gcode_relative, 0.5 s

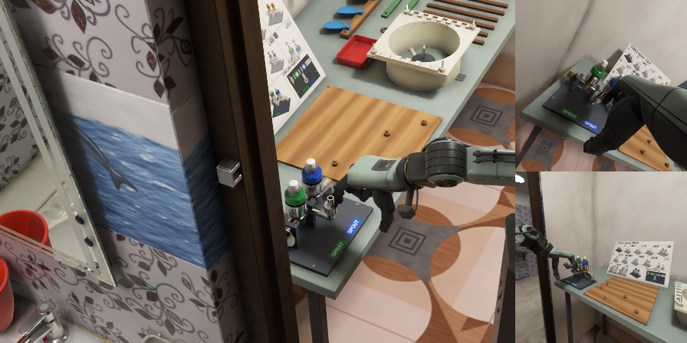R 119 386 81, 11 20 -97, 46 86 22, 62, tips 20 -1 149, 18 108 150, 8 53 89, -13 48 80. Camera -1084 283 1347, 71 18 -68, 15 -98 -10

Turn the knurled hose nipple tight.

G91 G1 X-39.0 Y11.5 Z-0.5 A0.0 B0.0 C0.0 S64.3
M100 (index) 0.1 8.7 -0.6
